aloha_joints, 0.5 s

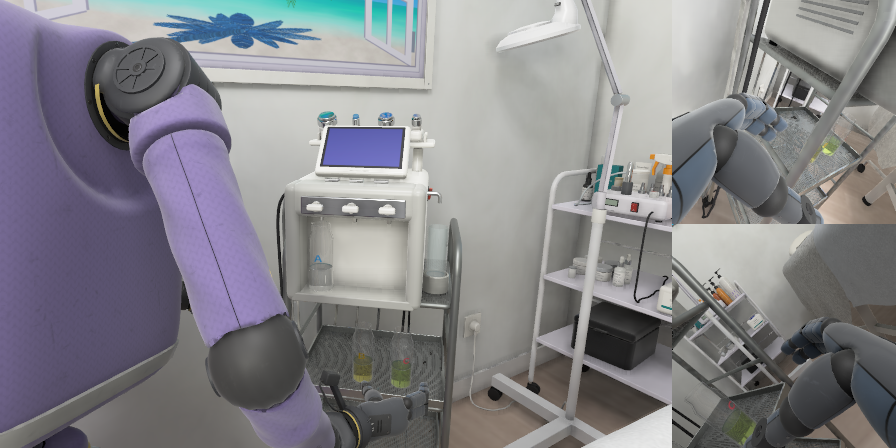R joints -21 31 -11 77 81 52 53, 327 -507 597, 98 4 -18, 4 -100 0, 83, tips 17 -11 104, 26 92 107, 7 92 107. L joints 34 -4 -70 66 14 -13 78, 415 -222 657, -20 -84 -50, -97 23 0, 83, tips 17 9 104, 26 -91 107, 7 -91 107. Torso joints 241. Camera -389 -579 1075, 94 23 -24, 24 -97 0
[0.601, -0.075, -1.214, 1.154, 0.248, -0.227, 1.364, 1.00, 0.017, 0.009, 0.104, 0.026, -0.091, 0.107, 0.007, -0.091, 0.107, -0.370, 0.543, -0.184, 1.343, 1.422, 0.901, 0.920, 1.00, 0.017, -0.011, 0.104, 0.026, 0.092, 0.107, 0.007, 0.092, 0.107, 0.241]

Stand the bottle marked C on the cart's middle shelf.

[0.334, -0.009, -1.014, 1.286, 0.019, -0.125, 1.428, 1.00, 0.017, 0.010, 0.105, 0.026, -0.092, 0.107, 0.007, -0.091, 0.107, -0.367, 0.542, -0.186, 1.338, 1.421, 0.900, 0.921, 1.00, 0.017, -0.011, 0.105, 0.026, 0.092, 0.107, 0.007, 0.092, 0.107, 0.241]
